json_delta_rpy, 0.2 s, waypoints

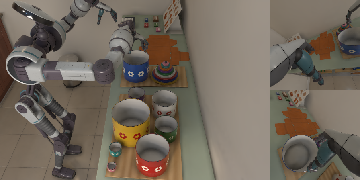R 674 282 278, -9 -6 -99, 78 62 -10, 110, tips 21 -7 153, 30 123 155, 6 123 154. L 404 556 369, 0 0 -100, -92 -38 0, 119, tips 21 14 152, 30 -130 154, 6 -130 154. Base. Camera 847 -1414 1373, -9 75 -66, 100 10 -2

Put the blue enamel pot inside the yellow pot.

{"right": {"position": {"x": 0.0, "y": -1.0, "z": 0.4}, "rotation": {"roll": 0.1, "pitch": 0.0, "yaw": 0.0}, "thumb": {"thumb_x": -0.1, "thumb_y": 0.5, "thumb_z": 0.2}, "index": {"index_x": -0.1, "index_y": -0.3, "index_z": -0.1}, "middle": {"middle_x": 0.0, "middle_y": -0.7, "middle_z": 0.1}}, "left": {"position": {"x": 0.0, "y": -1.0, "z": 0.5}, "rotation": {"roll": 0.1, "pitch": 0.1, "yaw": 0.0}}, "base": {"forward": -0.8, "left": 16.6, "turn_left": 1.1}}
